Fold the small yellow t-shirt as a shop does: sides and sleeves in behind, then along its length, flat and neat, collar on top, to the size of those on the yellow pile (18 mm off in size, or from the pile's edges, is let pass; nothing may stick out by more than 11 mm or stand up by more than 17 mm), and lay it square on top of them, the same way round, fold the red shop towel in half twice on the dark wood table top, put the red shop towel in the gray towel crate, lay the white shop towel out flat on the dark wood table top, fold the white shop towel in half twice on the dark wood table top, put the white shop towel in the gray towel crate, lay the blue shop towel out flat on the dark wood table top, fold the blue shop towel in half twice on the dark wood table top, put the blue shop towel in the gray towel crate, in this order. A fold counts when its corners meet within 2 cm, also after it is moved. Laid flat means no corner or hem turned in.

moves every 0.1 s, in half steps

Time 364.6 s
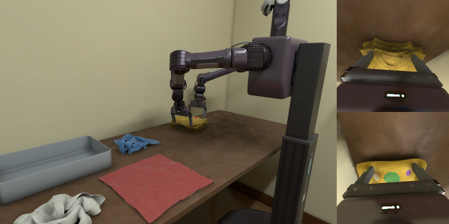C514 R548611637490598482586500450110e622512633 L522608593519593533414500550110e513507504

L499474494
L499466494
L499460494
L499448494
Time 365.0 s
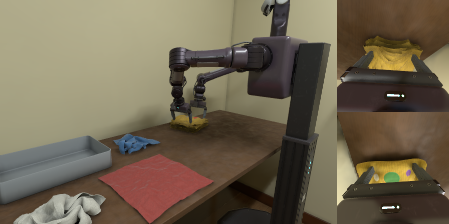C514 R548611637490598482586500450110e622512633 L521601592519593533414500550110e512504501

Re491504494 L499440494e498470491
L499446494e499468494
L501458496e500478498
L500476498e498490500
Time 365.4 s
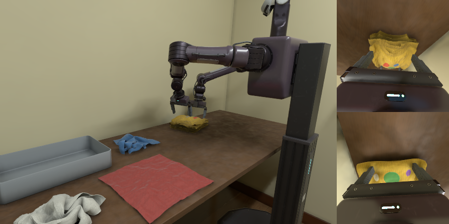C514 R548611637490598482587500450110e622512633 L521590591519593533414500550110e512498497

Le499500504
L502500498
hold
L506498501
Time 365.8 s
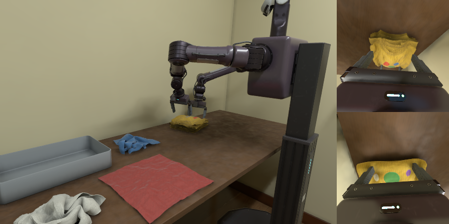C514 R548611637490598482587500450110e622512633 L521589591519593533414500550110e512497497

L518506512
L534514527
L549522540
L558528548
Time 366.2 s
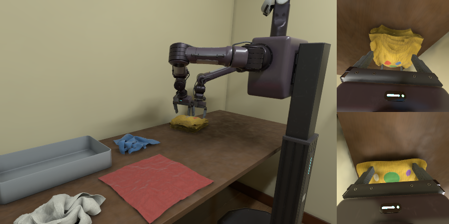C514 R548611637490598482586500450110e622512633 L527592596519593533414500550110e512500503

L552532545
L540536534
L526538523
L515540517e512518533
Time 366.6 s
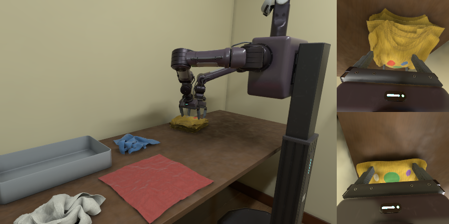C514 R548611637490598481587500450110e622512633 L536600604519593533414500550110e515505513

L506538509
L504532503
L498524491
L491516482
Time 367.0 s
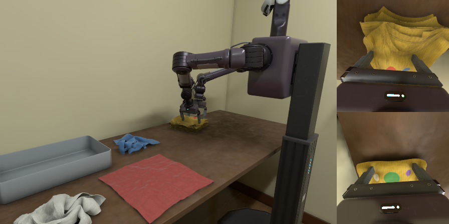C514 R548611638490598481586500450110e622512633 L536608605519593533414500550110e516508516

L488508475
L489502473
L485500471
L484500468
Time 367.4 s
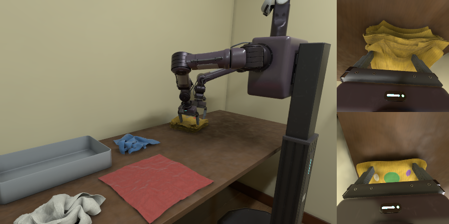C514 R548611637489598481586500450110e622512633 L534609600519593533414500550110e514509511

L484500468
L485498471
L488498475
L490498480
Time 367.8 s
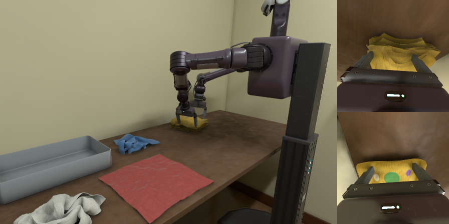C514 R548611637490598481586500450110e622512633 L530609594519593533414500550110e513508505

L492490486
L493480493
L496472497
L497468506e501478504
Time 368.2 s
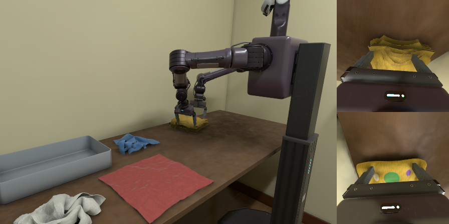C514 R548611637490598482586500450110e622512633 L528605592519593533414500550110e512506502

L491470525
L488476540
L492488529
hold
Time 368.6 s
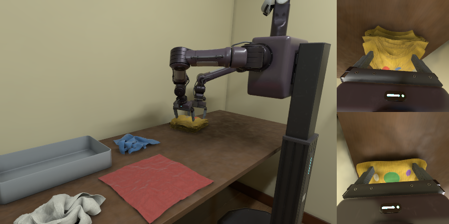C514 R548611638490598481586500450110e622512632 L526601598519593533414500550110e513503507

L502498498
hold
hold
hold
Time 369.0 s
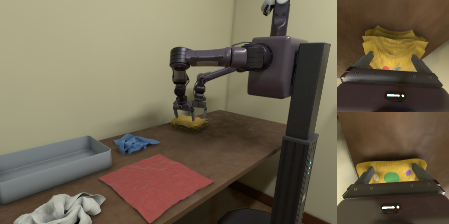C514 R548611637490598482586500450110e622512633 L526601598519593533414500550110e513503507

L495494526
L492492549
L499502557
L505518550
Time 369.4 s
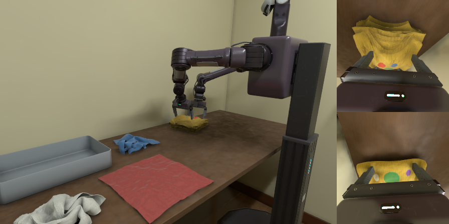C514 R548611637490598482586500450110e622512632 L525600606519593533414500550110e515504515

L507526536
L506528522
L501528504
L494524491
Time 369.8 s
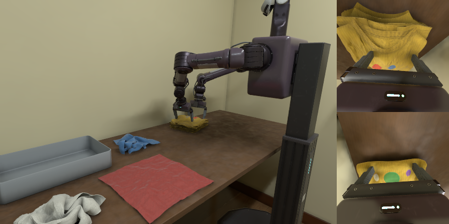C514 R548611637490598481587500450110e622512633 L525607612519593533414500550110e518509521

L491514482
L490506478
L487500473
L485500471
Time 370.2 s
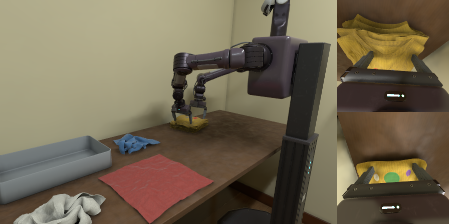C514 R548611637489598481587500450110e622512633 L523609608519593533414500550110e517509518

L481500470e493494484
L484500468e492494486
L484498468e493498484
L489498473e494500487
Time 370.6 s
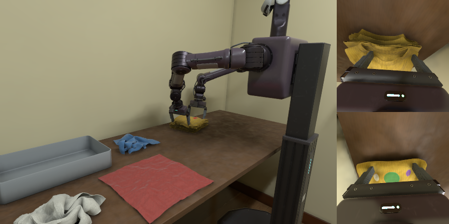C514 R548611637489598481586500450110e622512633 L519609601519593533414500550110e515508512

L492498478e498496487
L495494483e497498495
L500482488
L502470490
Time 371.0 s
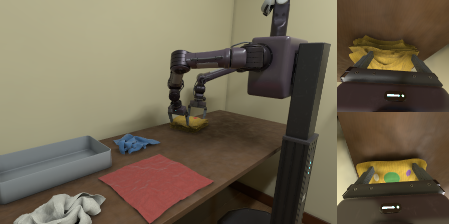C514 R548612637490598481587500450110e622512633 L517607598519593533414500550110e513506508

L504460489
L507456485
L510446480
L515442474
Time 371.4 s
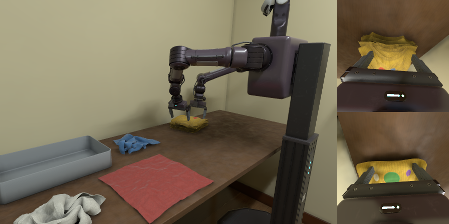C514 R548611637490598481587500450110e622512633 L518598595519593533414500550110e512502503

L515448476
L514460482
L508478489
hold
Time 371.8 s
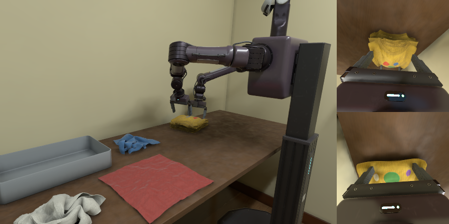C514 R548611637490598482586500450110e622512633 L521589591519593533413500550110e511498497

hold
R502494498
R504486499
R504476499
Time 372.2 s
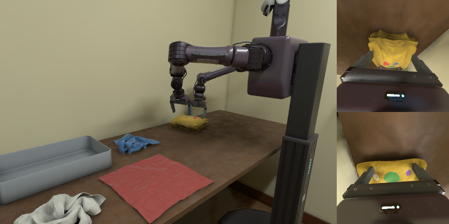C514 R548610637490598482587500450110e622511633 L521589591519593533414500550110e511498497

R504468499
R504460501
R504456501 L502498498
R506450503e499470504
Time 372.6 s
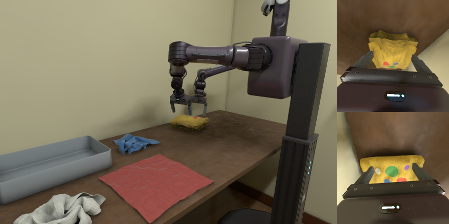C514 R548602638489598482586500450110e624507635 L521589591519593533414500550110e511498497

R507444505
R510438510
R512436512
R513430517
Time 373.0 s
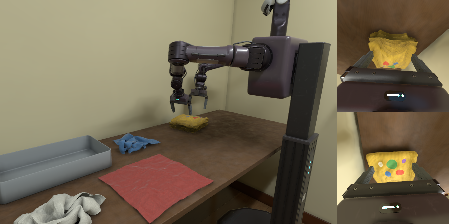C514 R550589640489598482586500450110e627499637 L521589591519593533414500550110e511498497

R515426519
R513438515
R510454510e499470496
R507474505e493478495 Le503494507
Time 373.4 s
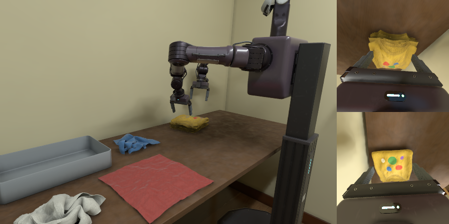C514 R552576643489598482586500450110e630492638 L521589591519593533414500550110e511498497

hold
hold
hold
hold
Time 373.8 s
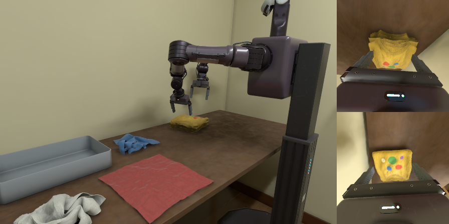C514 R552575644490598481586500450110e630490638 L521589591519593533414500550110e512497497

L507508507500500500490
L511520516500500500470
L513532525
L515538529500500500460
